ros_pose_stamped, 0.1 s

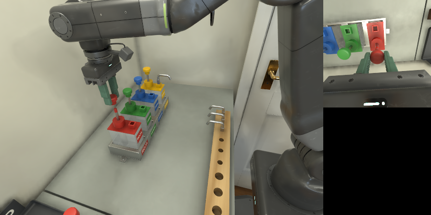R 645 22 236, 0 1 -100, -1 100 1, 32. Base. Camera 342 376 516, 29 -74 -61, -95 -32 -7
pose: {position: {x: 0.6448, y: 0.0219, z: 0.2363}, orientation: {x: -0.005, y: 1.000, z: 0.004, w: 0.002}}
gripper: {position: 0.0318}
base: {forward: 0.0000, left: 0.0000, turn_left: 0.000}

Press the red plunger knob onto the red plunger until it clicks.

pose: {position: {x: 0.6447, y: 0.0204, z: 0.2206}, orientation: {x: -0.005, y: 1.000, z: -0.002, w: 0.000}}
gripper: {position: 0.0178}
base: {forward: 0.0000, left: 0.0001, turn_left: 0.000}
